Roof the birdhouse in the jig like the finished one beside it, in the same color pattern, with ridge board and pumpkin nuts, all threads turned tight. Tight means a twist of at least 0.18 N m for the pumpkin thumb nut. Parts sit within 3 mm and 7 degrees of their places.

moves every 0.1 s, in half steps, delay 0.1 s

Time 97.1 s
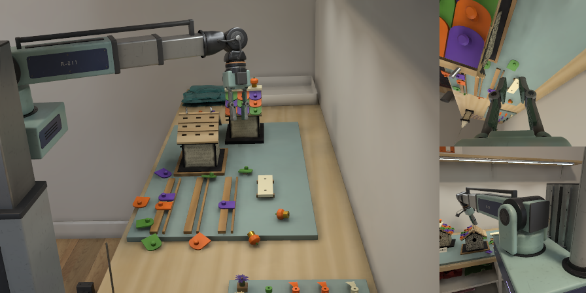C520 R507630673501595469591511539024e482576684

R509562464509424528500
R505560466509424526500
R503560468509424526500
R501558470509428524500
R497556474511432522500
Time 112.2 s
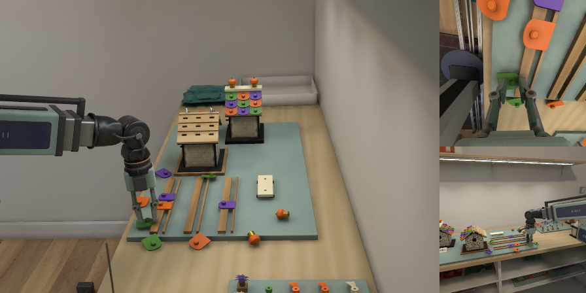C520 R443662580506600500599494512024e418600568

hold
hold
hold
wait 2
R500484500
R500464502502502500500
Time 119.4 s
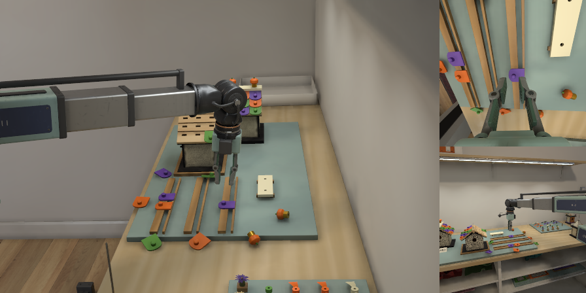C520 R493649601490599507599510491024e476591587

hold
hold
hold
hold
R496506496498502494500
R494516490494502488500
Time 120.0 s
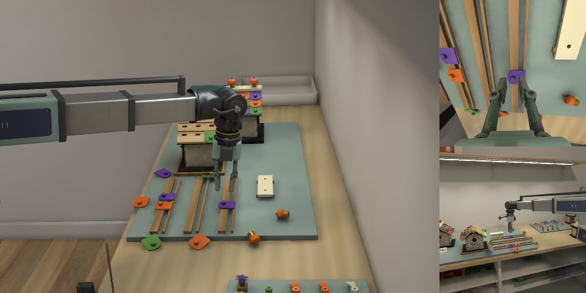C520 R493653601490599505599510495024e476594587

R492532488491504484500
R492546488491504482500
R496548492494502488500
R496538494
R500522498
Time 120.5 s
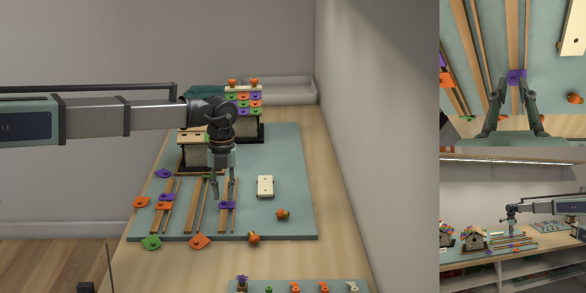C520 R492659599499600501600501492024e470599588

R500512500
hold
hold
R500500500500500500476
hold
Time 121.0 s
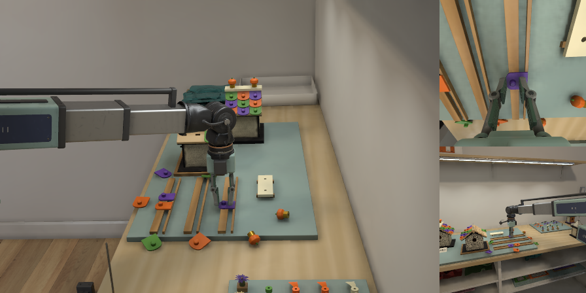C520 R492662599500600500600500492024e470601588

hold
hold
hold
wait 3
R500484500
R498464502502496500500
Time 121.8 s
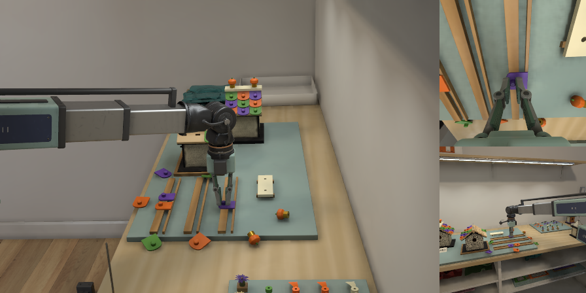C520 R492662599500600500600500492011e470601588

R496436508506482498500
R493416516512464498500
R487406534518444495500
R480408553522432493500
R473416573524424489500
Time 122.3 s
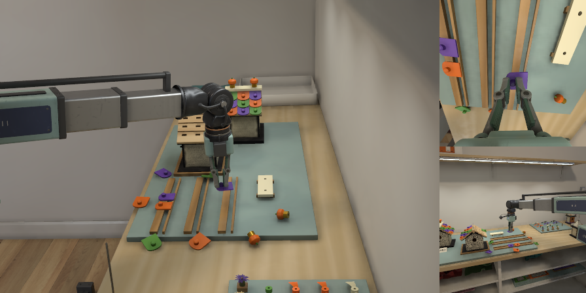C520 R491648602501600507599498513011e468591587

R467426585524422487500
R463436593523422485500
R461444597525424483500
R462450601525424479500
R462456603525424477500
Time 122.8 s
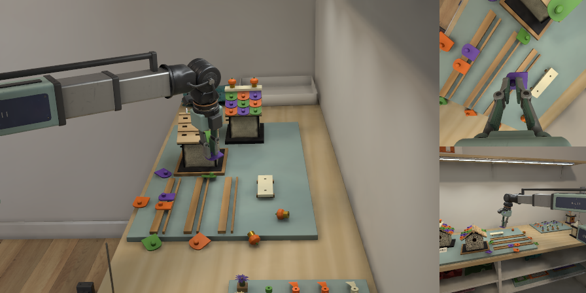C520 R484634620502597524578483561011e462579593

R462460605525424473500
R462468607523426471500
R464482605523430469500
R468496601521436469500
R477518589519446473500
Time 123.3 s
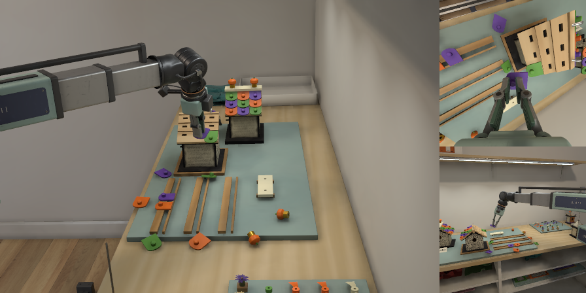C520 R476627641503591541533461586011e454575603

R485534575515458477500
R494540554509474486500
R497534534
R499522518
hold
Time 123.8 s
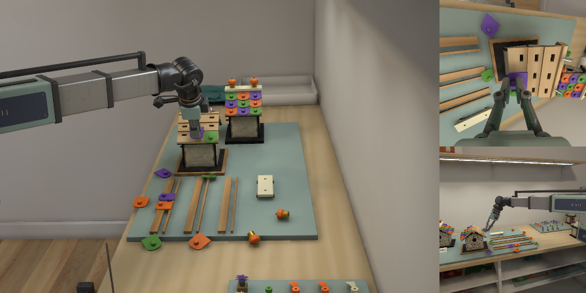C520 R474633654504587549507451587011e452582611

hold
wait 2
R500502500
R502506502
R502508504
R502510506
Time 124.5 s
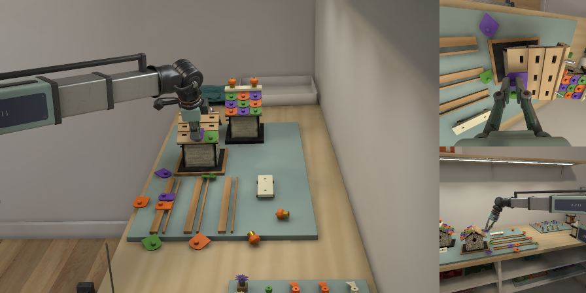C520 R474635655504587549507451587011e452584611

R500510506
R500512506
R500512506
R500510506
R500508504
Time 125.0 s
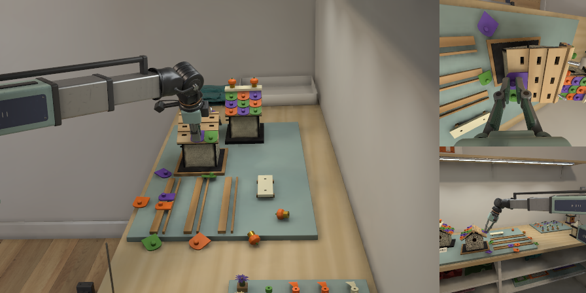C520 R474637656504587549507451587011e452585613

hold
hold
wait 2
R500502500500500500510
R500502500500500500506
hold
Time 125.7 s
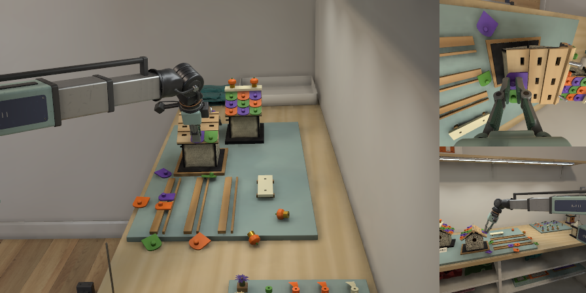C520 R474637656504587549507451587011e452586613

hold
R500492496
R500478488
R497460474496508504500
R492442456492522512500
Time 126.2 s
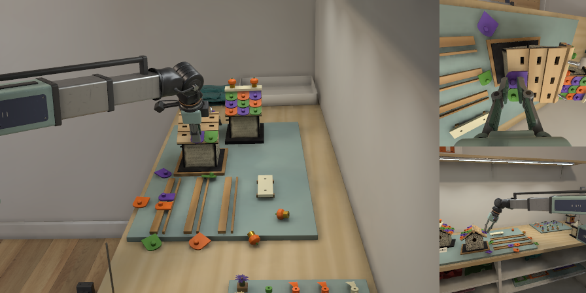C520 R474636655504587549507451587017e452585612

R484442437487540522507
R473452421481554529500
R463474409479564531500
R457496403477570531500
R452514402477574529500
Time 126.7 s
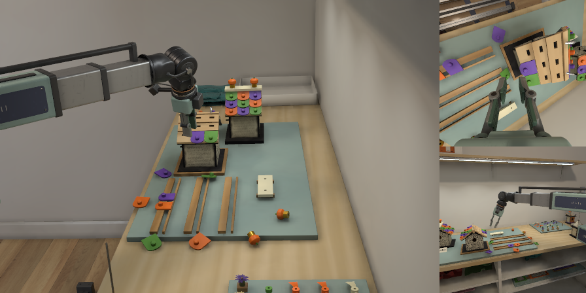C520 R469627641503592539541464584024e448575605

R451526404475576527500
R451534406475576525500
R451542410475576521500
R451548412475576519500
R451554414477576517500
